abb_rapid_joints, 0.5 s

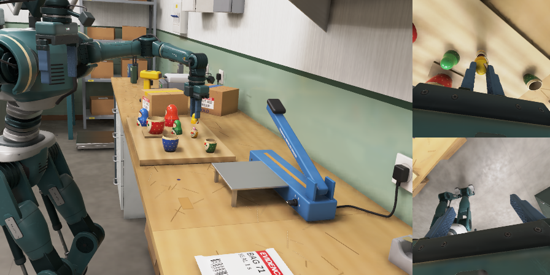R joints 7 120 19 113 -52 100 -151, 313 -365 1222, 0 0 -100, 0 -100 0, 110. L joints 100 48 -104 86 -83 84 -98, 519 281 1000, 0 0 -100, 71 -71 0, 21. Torso joints 430. Base. Camera 813 -1259 1373, -15 95 -28, 98 17 5
T_ROB_R: MoveAbsJ [7.0,119.7,19.1,112.6,-52.0,100.2,-150.7], vmax, fine, tool0;
T_ROB_R: g_MoveTo 110.0;
T_ROB_L: MoveAbsJ [99.6,47.8,-103.7,86.1,-82.9,84.0,-97.8], vmax, fine, tool0;
T_ROB_L: g_MoveTo 21.2;
Set_torso [429.5];
Set_base [0.0,0.0,0.0];

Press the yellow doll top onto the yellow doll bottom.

T_ROB_L: MoveAbsJ [97.0,47.8,-104.4,86.1,-84.5,81.3,-97.7], vmax, fine, tool0;
T_ROB_L: g_MoveTo 11.3;
Set_base [-0.1,0.0,0.0];
